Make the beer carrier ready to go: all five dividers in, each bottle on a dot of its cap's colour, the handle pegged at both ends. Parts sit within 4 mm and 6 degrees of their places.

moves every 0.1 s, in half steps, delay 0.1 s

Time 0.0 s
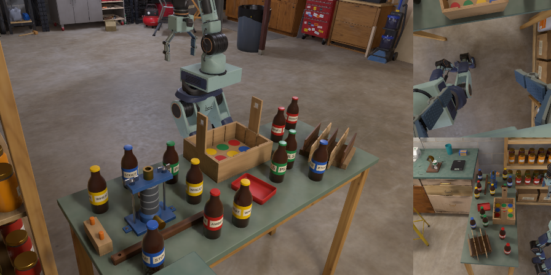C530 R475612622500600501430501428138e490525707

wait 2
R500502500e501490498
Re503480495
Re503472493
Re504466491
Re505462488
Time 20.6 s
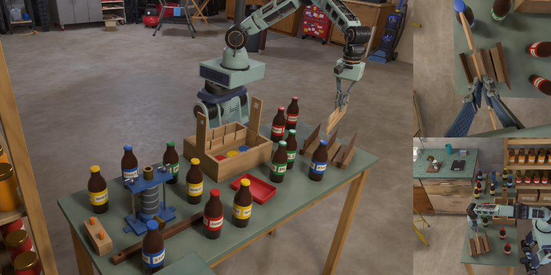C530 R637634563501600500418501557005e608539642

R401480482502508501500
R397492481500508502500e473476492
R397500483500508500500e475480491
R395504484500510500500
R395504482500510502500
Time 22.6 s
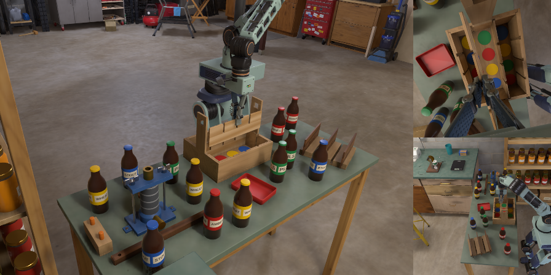C530 R535646545502600500437501578005e574531609

Re504504499
hold
R500498502500502500500
hold
R500500500
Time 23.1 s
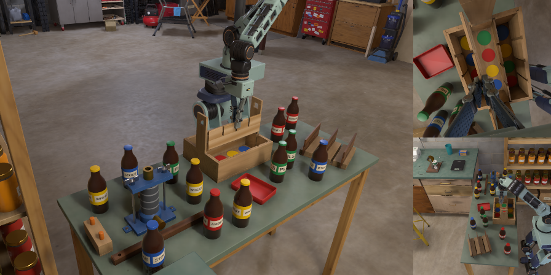C530 R535650545501600500438501578005e576533608

R500502500
R500512500502500501500
R500524500
R500528500
R500528500
R500538500
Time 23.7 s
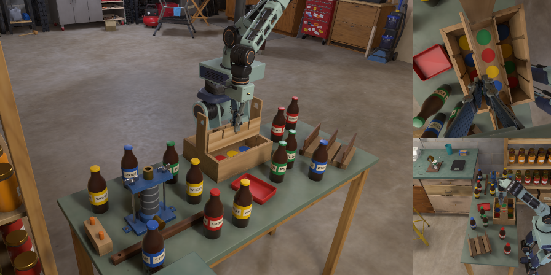C530 R535654545500600501438500578005e576535606

R500552500
R500560500
R498562500
R500554500
R500540500
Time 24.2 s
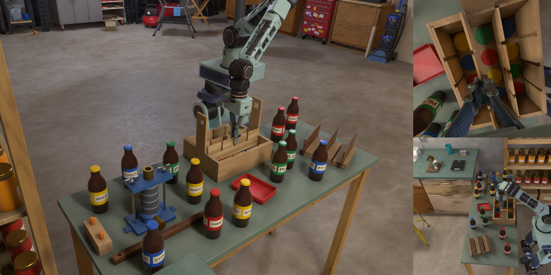C530 R535668545500600501438500578005e575542599

R500520500
R500504500
hold
hold
R500500500502500500520
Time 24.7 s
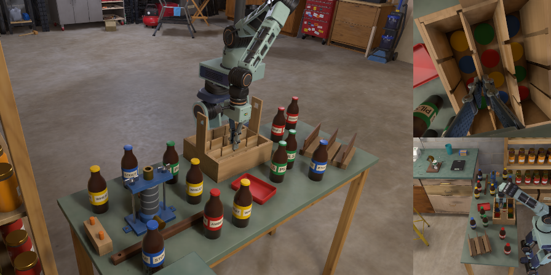C530 R535674545500600500438500578005e575545597

hold
hold
hold
hold
hold
R502478501
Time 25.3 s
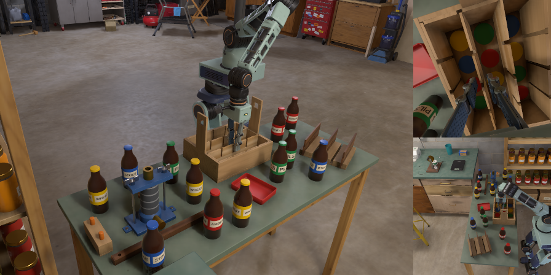C530 R535674545501600501438499578026e575545596

R509458502e514478523
R532450507498498500500
R558454511500496500500
R579462514500494500500
R591470520500492500500
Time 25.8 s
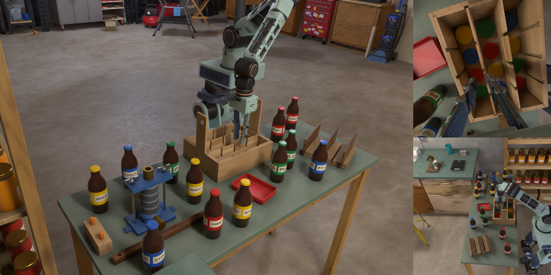C530 R542664547501600500437500578026e579539604

R600478524500490500500
R599484528502490501500
R598488530502490500500e543492551
R598488530500488500500
R597488535500488500500
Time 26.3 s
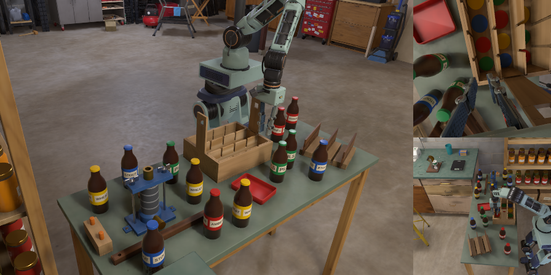C530 R568658554500600501430500572026e590534619

R597490537500488498500
R596490539500488498500
R594490541500488500500
R593492544500488500500e527500551
R594492548502490500500e525502552
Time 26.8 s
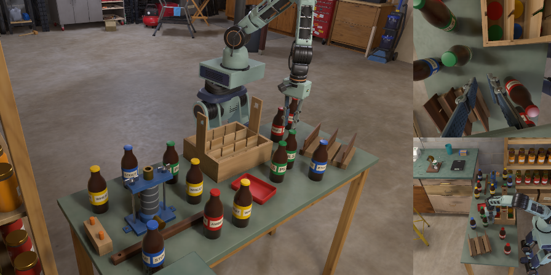C530 R594655564500600500423500563026e598531634

R590496551502490500500e521502546
R588502549500490498500e521504544
R579512547500492498500
R567520542500494500500
R543532527
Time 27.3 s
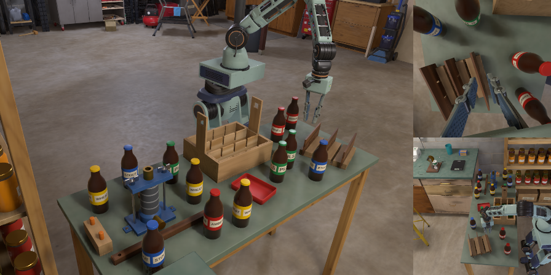C530 R619655578500600500417500556026e604533647

R522538515
R507524504
R500508500
hold
hold
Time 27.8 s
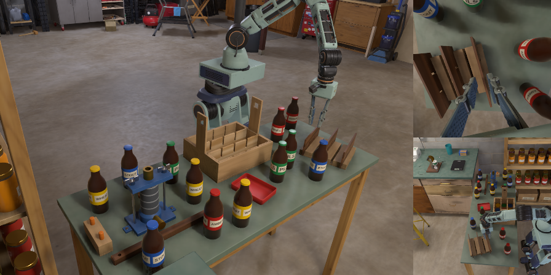C530 R625662582499600500416500555026e608537648

R500528500
R498554500500500498500
R498560500
R498546500
R498526500
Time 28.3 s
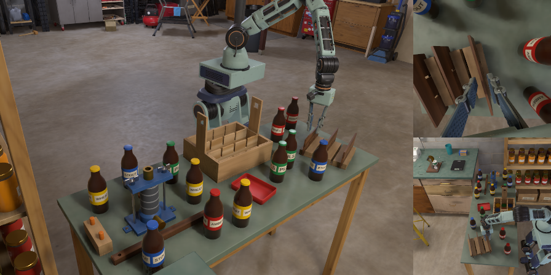C530 R624671582500600500416500555026e610541645

R500508500
hold
hold
R500500500500500500474
hold
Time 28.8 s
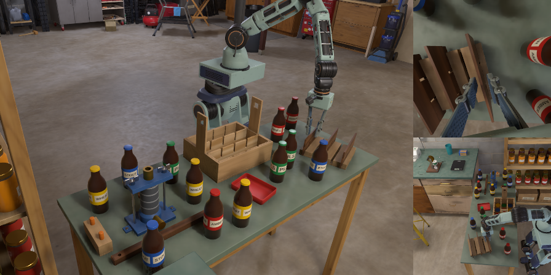C530 R624674582500600500416501555026e611542643

hold
hold
hold
hold
R500496500
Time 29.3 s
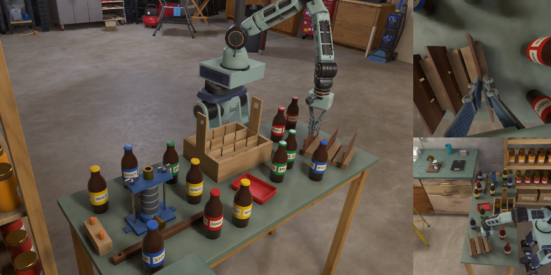C530 R624674582500600500416501555005e611542643

R500476500
R500452500
R500428500e482468527
R500410498e475462533
R498400490502498501500e467458526
